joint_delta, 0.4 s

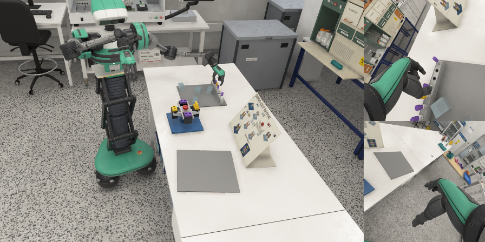R joints 106 23 -77 80 -110 91 -126, 556 -43 454, 0 0 -100, 100 0 0, 96, tips 15 -12 123, 21 106 124, 4 106 125, -13 107 122, -28 104 102. L joints -7 51 38 78 47 -67 -4, 368 696 132, -1 0 -100, -87 -50 0, 24, tips 15 -20 124, 15 -74 125, 6 -43 74, -10 -40 66, -22 -39 59. Torso joints 414. Base. Camera 1930 -483 1245, -69 39 -61, 46 89 5

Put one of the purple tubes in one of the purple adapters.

L500507517447530517437500t500500500i500500500m500500500r500500500l500500500 B500500500
